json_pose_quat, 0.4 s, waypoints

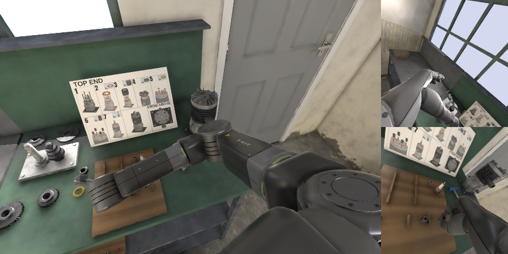R 402 -54 870, -1 0 -100, 65 -76 0, 0, tips 15 45 123, 16 67 125, 7 44 66, -10 41 59, -21 40 53. L 281 353 1431, 71 -55 -43, -63 -78 -3, 96, tips 15 12 123, 21 -106 124, 4 -106 125, -13 -107 122, -28 -104 102. Base. Head -34 45. Camera 58 -43 1473, 58 -39 -71, -55 -83 0
{"right": {"position": [0.402, -0.054, 0.870], "rotation": [0.000, -0.938, -0.347, 0.004], "gripper": 0.000, "thumb": [0.015, 0.045, 0.123], "index": [0.016, 0.067, 0.125], "middle": [0.007, 0.044, 0.066], "ring": [-0.010, 0.041, 0.059], "little": [-0.021, 0.040, 0.053]}, "left": {"position": [0.281, 0.353, 1.431], "rotation": [0.164, 0.796, -0.289, 0.506], "gripper": 0.096, "thumb": [0.015, 0.012, 0.123], "index": [0.021, -0.106, 0.124], "middle": [0.004, -0.106, 0.125], "ring": [-0.013, -0.107, 0.122], "little": [-0.028, -0.104, 0.102]}, "base": [0.000, 0.000, 0.000], "head": [-0.587, 0.791]}

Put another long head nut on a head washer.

{"right": {"position": [0.402, -0.055, 0.872], "thumb": [0.017, 0.057, 0.119], "index": [0.017, 0.055, 0.122], "middle": [0.007, 0.044, 0.063], "ring": [-0.011, 0.042, 0.057], "little": [-0.021, 0.041, 0.051]}, "head": [-0.586, 0.791]}
